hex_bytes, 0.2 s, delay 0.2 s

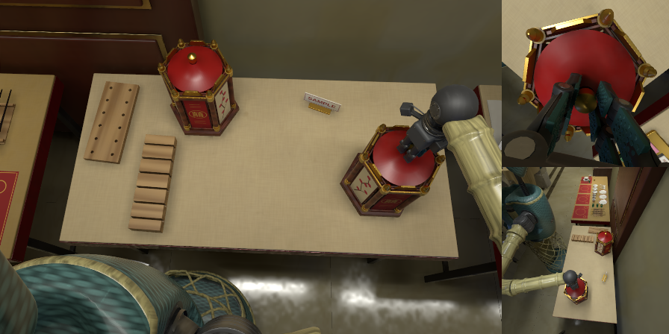R 398 942 389, 0 100 1, 88 -1 47, 23. Base. Camera 1252, -1 94 34, 100 1 0

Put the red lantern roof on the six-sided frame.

8027FE7E0800800800FFF800800800
